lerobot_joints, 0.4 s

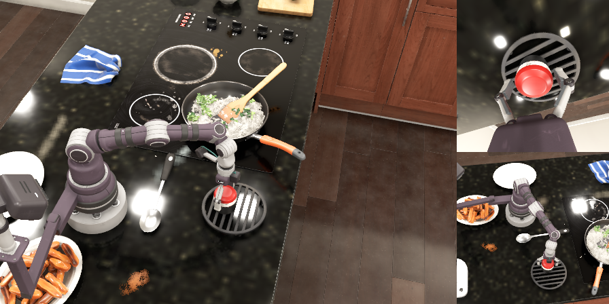R joints -10 69 29 44 56 56 -19, 342 85 62, 0 0 -100, 20 98 0, 74. Camera 538 -863 1261, -14 67 -73, 97 23 3
{"j1.pos": -9.8, "j2.pos": 69.2, "j3.pos": 29.1, "j4.pos": 43.8, "j5.pos": 55.9, "j6.pos": 56.4, "j7.pos": -18.7, "grip.pos": 80}

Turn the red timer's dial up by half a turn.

{"j1.pos": -3.8, "j2.pos": 58.8, "j3.pos": 40.3, "j4.pos": 57.8, "j5.pos": 61.1, "j6.pos": 46.7, "j7.pos": -17.0, "grip.pos": 100}
